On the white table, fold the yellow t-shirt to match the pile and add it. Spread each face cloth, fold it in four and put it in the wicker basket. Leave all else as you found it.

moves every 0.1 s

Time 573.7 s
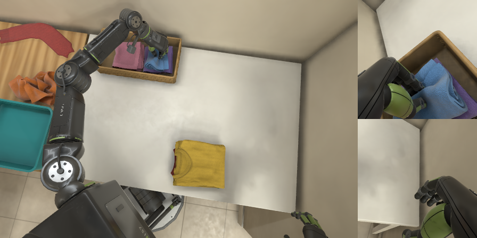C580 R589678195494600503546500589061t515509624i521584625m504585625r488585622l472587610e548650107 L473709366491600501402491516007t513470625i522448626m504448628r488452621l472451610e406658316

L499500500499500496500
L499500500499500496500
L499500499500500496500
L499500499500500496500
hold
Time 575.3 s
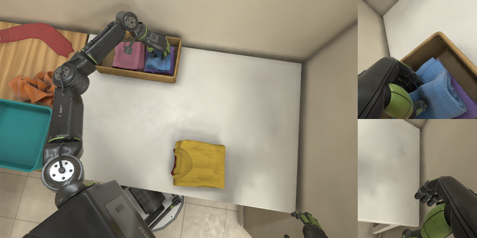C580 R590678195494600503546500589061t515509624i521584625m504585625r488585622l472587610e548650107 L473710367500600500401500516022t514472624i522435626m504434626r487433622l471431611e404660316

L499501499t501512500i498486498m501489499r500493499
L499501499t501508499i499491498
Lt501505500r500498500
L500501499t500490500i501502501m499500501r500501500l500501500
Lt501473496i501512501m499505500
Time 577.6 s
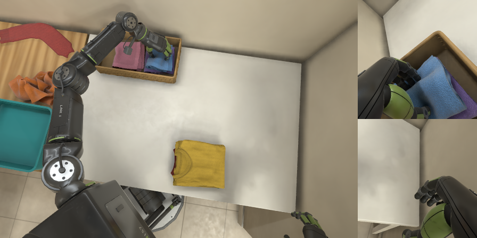C580 R589678195494600503546500589061t515509624i521584625m504585625r488585622l472587610e548650107 L473710367500600500401500516058t515488625i521416626m504416625r487418623l472416611e404660316

L498497499t500517498i500488499m500488499r501485498
Lt500505499i500493499m500493499r500493499
L498497499i500498500m500495500r500498499
L498498500t500497501i500502501m500498501r500505500l500502501
L497499500t500491501i500507501m500504501r500506500l500504501
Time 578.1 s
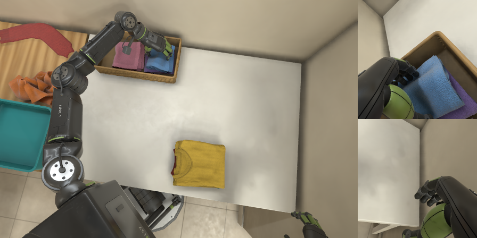C580 R590678195494600503546500589061t515509624i521584625m504585625r488585622l472587610e548650107 L472710366500600500401500516075t515497624i521408625m504406625r488410621l472409609e403660316

Lt500499500i500503500r500500501l500499500
L497498500500500499500t500501500r500497500
L497498500
L497499500
L497499499
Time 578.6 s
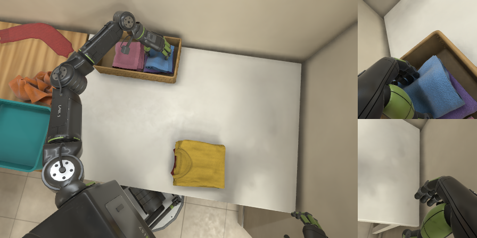C580 R589678195494600503546500589061t515509624i521584625m504585625r488585622l472587610e548650107 L471710367501600500401501516070t515495624i521410625m504410626r488410621l472409608e402660315

L497499499
L497499500m500501499
L497499500500500499500
L497499500
hold
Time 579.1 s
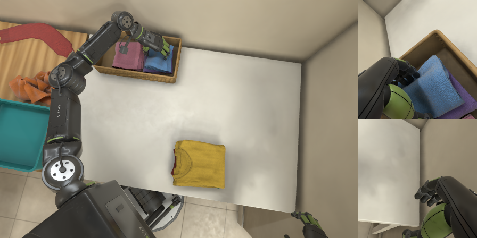C580 R590678195494600503546500589061t515509624i521584625m504585625r488585622l472587610e548650107 L470709367502600500401502516070t515495624i521410625m504411625r488410621l472409608e401660315

hold
Lm500500501
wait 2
L499494499
L499490499500500499500
L498488500500500498500
L498488499
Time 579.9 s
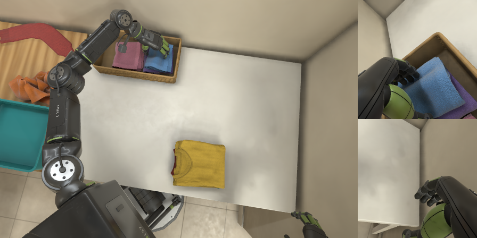C580 R590678195494600503546500589061t515509624i521584625m504585625r488585622l472587610e548650107 L470707367503600500401503516070t515495624i521411625m504411626r488410621l472409608e400659315

L499488499499500498500
L500489499
L500493499500500499500
hold
L499499499
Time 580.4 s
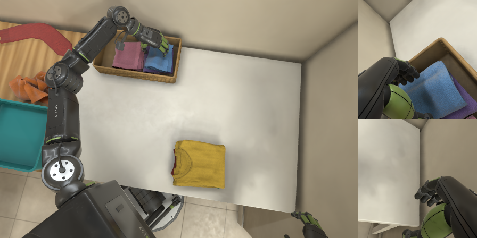C580 R590678195494600503546500589061t515509624i521584625m504585625r488585622l472587610e548650107 L469703367505600499401505516070t515495624i521411625m504411626r488410621l472409608e399658315

hold
hold
L497499500500500499500t500493500i500508500m500507500r500508500l500508501
L495499500500500497500t500488500i500512500m500512500r500512500l500513501
L494498500499500496500t500489500i500512500m500512500r500512500l500512500
L494498500499500497500t500489500i500512500m500513500r500512500l500510500
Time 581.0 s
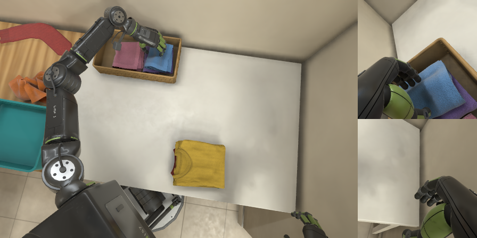C580 R589678195494600503546500589061t515509624i521584625m504585625r488585622l472587610e548650107 L468703367509600498402509516046t515484624i521423625m504423626r488422621l473422609e397658315

L494499500500500497500t500490500i500512500m500512500r500512500l500510500
L494499500500500497500t500491500i500505500m500506500r500505500l500504500
L494499500499500497500t500497500i500505500m500504499r500505500l500504500
L494499500499500497500t500496500
L494499500500500497500t500496499i500503499m500503499r500507500l500507500
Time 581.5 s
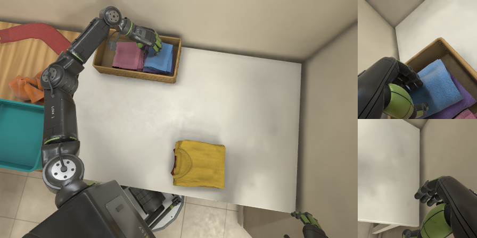C580 R589678195494600503546500589061t515509624i521584625m504585625r488585622l472587610e548650107 L465703367514599497402514516028t515475625i521433625m504432625r488432621l473430610e395659314

L494499500500500497500t501485496i500508498m500506499r500507500l500507500
Lt500495499i500503500m500501500r500505500
L499499499500500499500t501490497i500506499m500502499
Lt500507502i500495501m500497501r500495500l500495500
Li500495501
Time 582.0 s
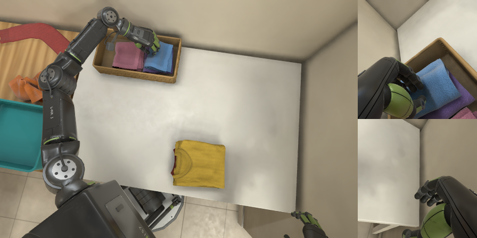C580 R590678195494600503546500589061t515509624i521584625m504585625r488585622l472587610e548650107 L464703368517599497403517516016t516467623i521437625m504435625r488436621l473434610e393659314

Lt499508502
hold
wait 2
L499499499
L497501499
L495503499
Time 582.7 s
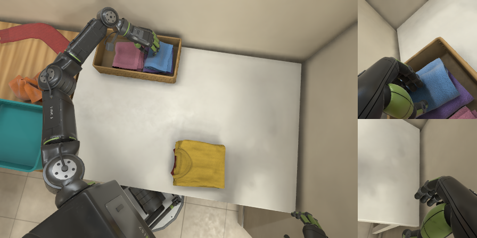C580 R590678195494600503546500589061t515509624i521584625m504585625r488585622l472587610e548650107 L464703368517599497403517516024t515472624i521434625m504434625r488434622l473431610e393659313

L495503499
L495502499
L496502499
L497503499
L498504499
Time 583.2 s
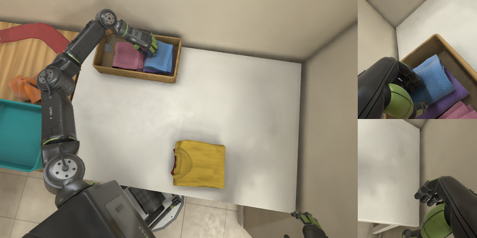C580 R590678195494600503546500589061t515509624i521584625m504585625r488585622l472587610e548650107 L461706368517599497403517516024t515472624i521434625m504434625r488434622l473431610e392659313

L499504499
L500504499
L500504499e501498501
L499504499
L499504499
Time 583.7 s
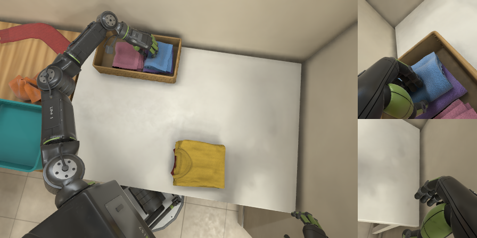C580 R590678195494600503546500589061t515509624i521584625m504585625r488585622l472587610e548650107 L461709368517599497403517516024t515472624i521434625m504434625r488434622l473431610e392659313

L499505499
L500504499
L500504499
L500503499
hold
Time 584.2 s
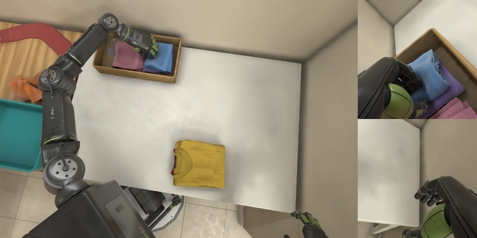C580 R589678195494600503546500589061t515509624i521584625m504585625r488585622l472587610e548650107 L462711368517598497403517516024t515472624i521434625m504434625r488434621l473431610e392660313

L499498499r500499500
hold
hold
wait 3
L500500499499500497500t500496500i500505500m500505500r500505500l500505500
L500500499499500494500
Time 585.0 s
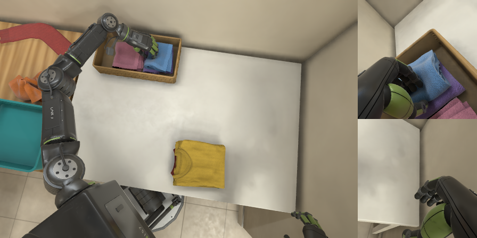C580 R590678195494600503546500589061t515509624i521584625m504585625r488585622l472587610e548650107 L462710367519598497403519516022t515472624i521435626m504435625r488434621l473433610e392660313

L499501499499500493500t500496500i500506500m500505500r500505500l500506500
L498501500499500494500t500496500i500506500m500505500r500505500l500506500
L499500500499500496500i500506500m500505500r500505500l500506500
L501499499t500496500i500506500m500505500r500505500l500506500
L502500499t500496500i500507500m500506500r500505500l500506500
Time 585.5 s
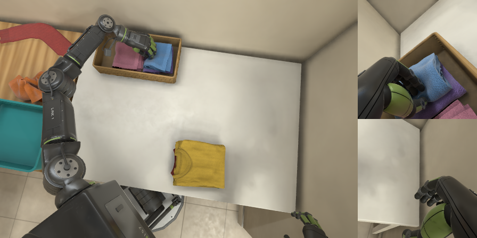C580 R589678195494600503546500589061t515509624i521584625m504585625r488585622l472587610e548650107 L462711367527596495405528516008t515467624i521443626m504443626r488442622l473442610e392662312

L502500499t500495500i500507499m500506500r500505500l500506500
L502499499t500495500i500508498m500506500r500505500l500506499
Lt500494499m500506499r500505500l500505499
L501500499t501489497i499507498m500504498r500506500
Lt503469487i498518492m501508495
